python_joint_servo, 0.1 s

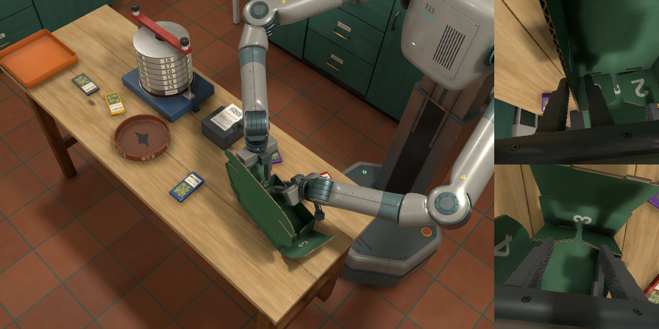R joints 76 26 -104 80 83 -62 -35, 652 -123 82, 2 12 -99, -100 -3 -2, 71. L joints 58 21 -92 80 92 -37 -44, 582 -80 44, -1 -67 -74, 100 1 -2, 24. Torso joints 859. Base. Camera 1241 589 1420, -36 -47 -80, -81 58 2
right.servo_j([1.320, 0.457, -1.811, 1.405, 1.450, -1.082, -0.613])
right.gripper.move(0.071)
left.servo_j([1.012, 0.367, -1.611, 1.391, 1.606, -0.647, -0.767])
left.gripper.move(0.024)
torso.move(0.859)
base.move(0.000, 0.000, 0.000)

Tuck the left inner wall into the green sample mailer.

right.servo_j([1.310, 0.451, -1.811, 1.384, 1.462, -1.084, -0.625])
left.servo_j([1.027, 0.391, -1.612, 1.425, 1.601, -0.655, -0.746])
